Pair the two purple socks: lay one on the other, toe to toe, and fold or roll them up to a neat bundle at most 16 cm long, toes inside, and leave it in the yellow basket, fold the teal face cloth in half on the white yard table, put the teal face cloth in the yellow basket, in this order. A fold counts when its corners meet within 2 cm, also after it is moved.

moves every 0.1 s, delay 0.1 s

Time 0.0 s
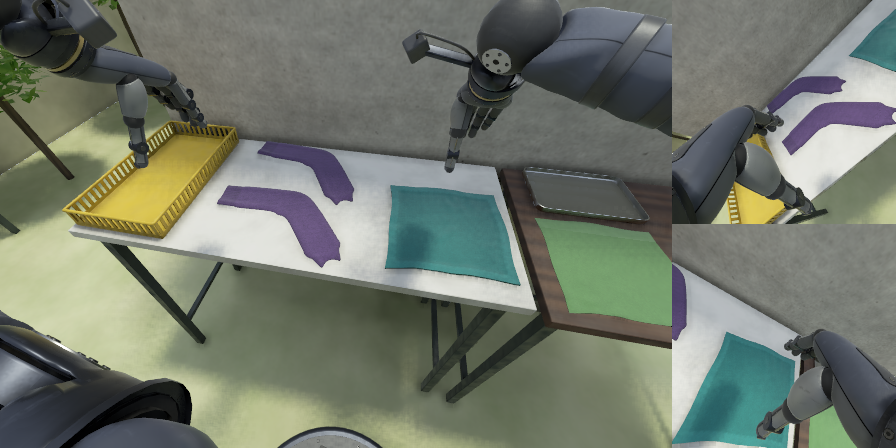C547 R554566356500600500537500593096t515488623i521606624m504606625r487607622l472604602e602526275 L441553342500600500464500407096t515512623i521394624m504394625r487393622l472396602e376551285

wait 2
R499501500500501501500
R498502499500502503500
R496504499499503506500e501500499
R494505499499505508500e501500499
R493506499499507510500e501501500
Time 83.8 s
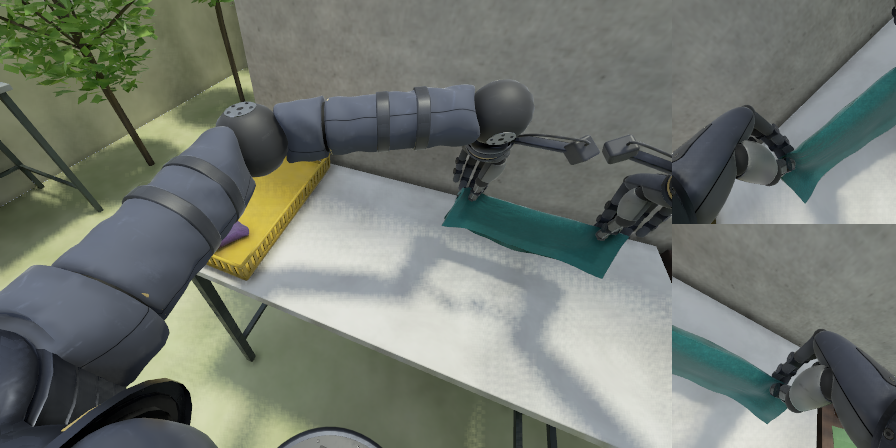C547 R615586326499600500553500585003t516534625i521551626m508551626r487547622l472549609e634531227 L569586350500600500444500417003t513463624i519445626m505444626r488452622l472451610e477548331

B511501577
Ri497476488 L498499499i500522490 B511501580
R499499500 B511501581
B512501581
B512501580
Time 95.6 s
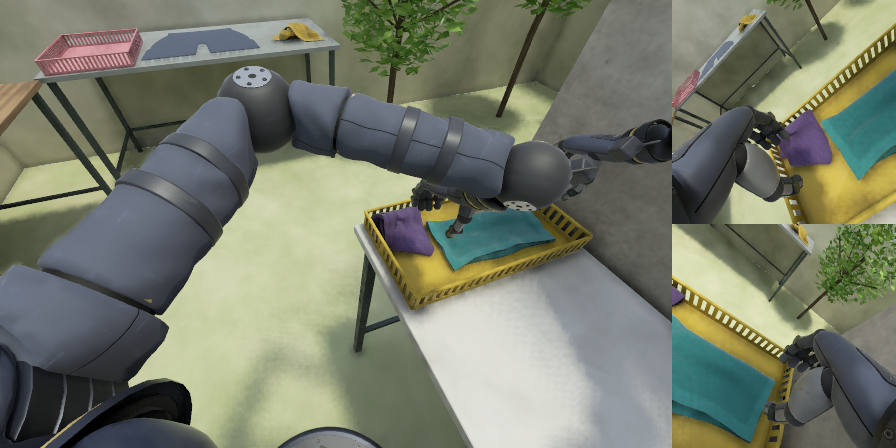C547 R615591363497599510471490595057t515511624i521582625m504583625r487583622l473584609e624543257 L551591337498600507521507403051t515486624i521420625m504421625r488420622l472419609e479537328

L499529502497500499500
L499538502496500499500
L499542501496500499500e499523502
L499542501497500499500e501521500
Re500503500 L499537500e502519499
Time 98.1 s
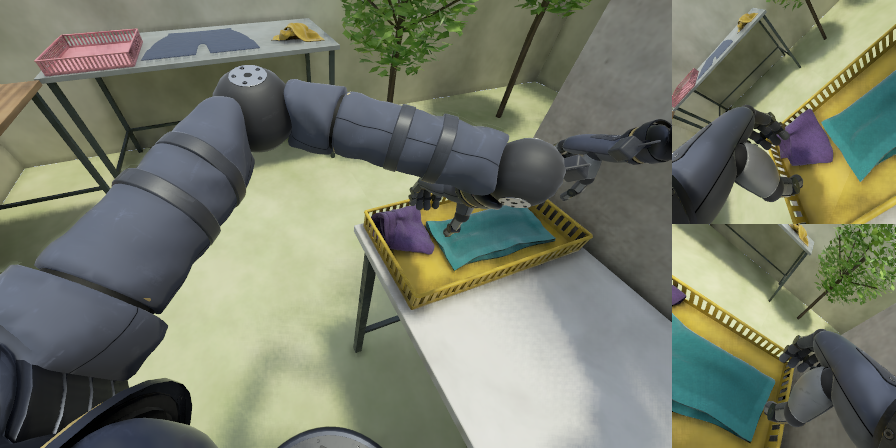C547 R615591363497599510471490595057t515511624i521582625m504583625r487583622l473584609e624544257 L551591338499600507521507403050t515486624i521421625m504420626r488420622l472419609e478536329

hold
hold
hold
hold
hold
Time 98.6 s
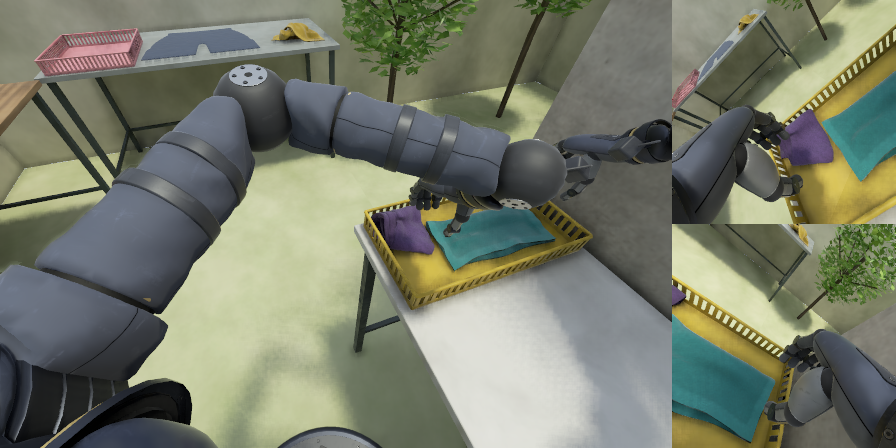C547 R615591363497599510471490595057t515511624i521582625m504583625r487583622l473584609e624543257 L551591338499600507521507403050t515486624i521421625m504420626r488420622l472419609e478536329

hold
hold
hold
hold
hold
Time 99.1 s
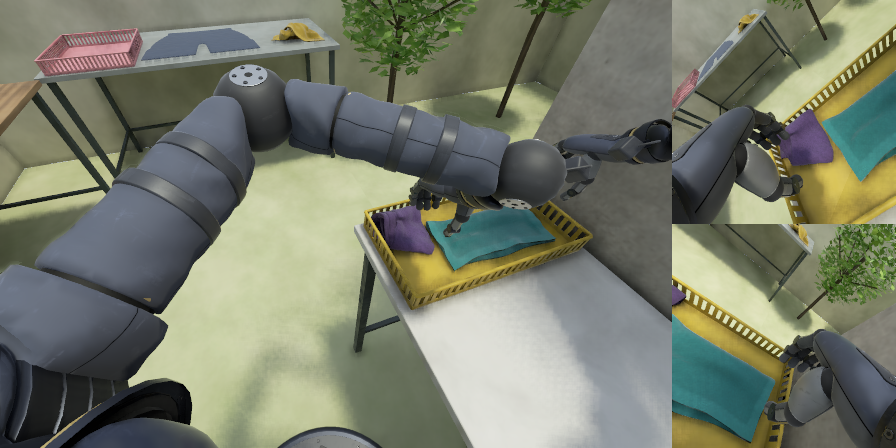C547 R615591363497599510471490595057t515511624i521582625m504583625r487583622l473584609e624543257 L551591338499600507521507403050t515486624i521421625m504420626r488420622l472419609e478536329

done
